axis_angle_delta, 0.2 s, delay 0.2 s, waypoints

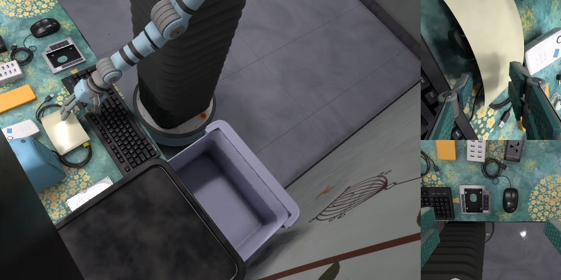R 553 -212 366, 0 0 -100, 0 -100 0, 120. L 548 126 54, 66 -9 -74, 70 -27 66, 44. Camera 559 669 982, -35 -21 -91, -79 58 18

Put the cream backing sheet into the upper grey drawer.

right position: -0.1 0.0 0.1; gripper: 12.0
left position: 0.2 0.0 0.0; rotation: 0.16 0.73 0.66 0.4; gripper: 4.5
